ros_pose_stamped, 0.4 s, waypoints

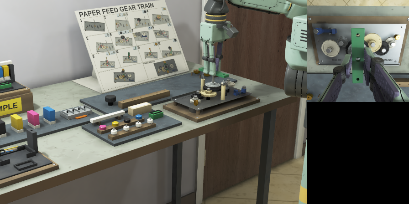R 564 7 123, -1 0 -100, 0 100 0, 21. Base. Camera -505 1156 570, 72 -61 -34, -64 -77 1
pose: {position: {x: 0.5639, y: 0.0071, z: 0.1234}, orientation: {x: -0.001, y: -1.000, z: -0.001, w: 0.003}}
gripper: {position: 0.0211}
base: {forward: 0.0000, left: 0.0000, turn_left: 0.000}

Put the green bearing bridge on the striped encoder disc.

pose: {position: {x: 0.5648, y: 0.0066, z: 0.1150}, orientation: {x: -0.001, y: -1.000, z: -0.001, w: 0.003}}
gripper: {position: 0.0000}
base: {forward: -0.0007, left: -0.0002, turn_left: 0.000}
